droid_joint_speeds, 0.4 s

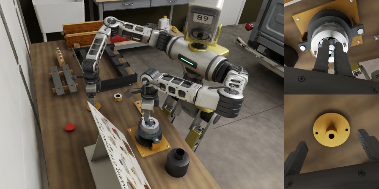R joints 108 46 -123 90 -77 71 -108, 488 -273 56, 0 0 -100, -56 -83 0, 89. L joints 105 25 -98 102 104 -86 28, 411 58 144, 0 0 -100, -73 -68 0, 10. Torso joints 393. Base. Camera 913 547 828, -54 -57 -63, -76 65 6

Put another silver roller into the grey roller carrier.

[0.00, 0.00, 0.00, 0.00, 0.00, 0.00, 0.00, 0.19, -0.02, 0.00, -0.01, 0.00, -0.02, 0.01, 0.00, 0.94, 0.000, 0.000, 0.000, 0.000]
